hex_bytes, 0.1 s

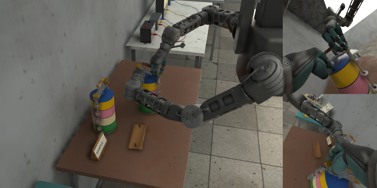R 88 851 1386, 0 100 0, -73 0 -68, 18, tips 13 31 124, 24 62 125, 7 66 125, -10 43 56. L -4 890 1385, 12 73 67, -13 68 -72, 0, tips 13 -46 120, 24 -49 125, 6 -54 127, -10 -41 63. Base. Camera 1125, -1 58 81, 100 1 0

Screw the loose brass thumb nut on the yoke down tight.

8208048007FC8057E9F7D800800800800800800800800800800800800800800800800800800FFF800800800800800800800800800800800800800800800
